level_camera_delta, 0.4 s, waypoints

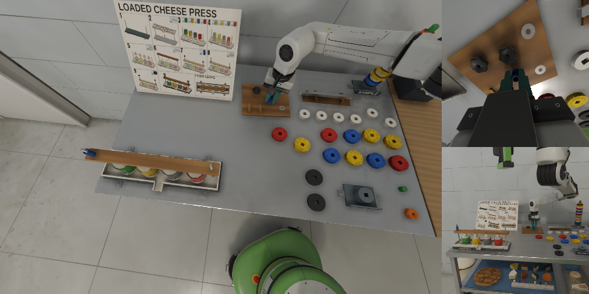R 205 546 426, 0 100 0, 93 0 -37, 16. Base. Head -24 69. Camera 583, 0 93 36, 100 0 0

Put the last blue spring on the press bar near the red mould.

R499482498500500500494 B500500500
